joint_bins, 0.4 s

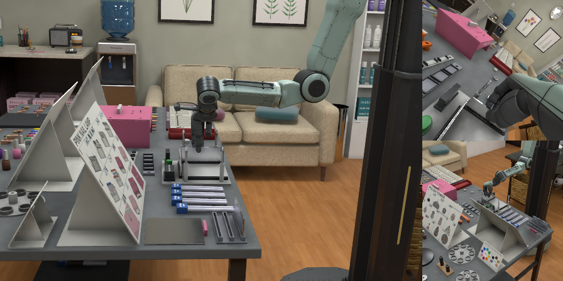R joints -7 12 83 -39 -98 92, 553 -76 74, -2 -4 -100, 0 -100 4, 0, tips 19 46 148, 30 66 150, 8 66 150, -13 52 67. Torso joints 748. Base. Camera 677 1608 577, -10 -96 -27, -100 9 4

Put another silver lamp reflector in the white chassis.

128 126 130 128 129 129 0 128 128 128 128 128 128 128 128 128 128 128 128 128 128 128 128
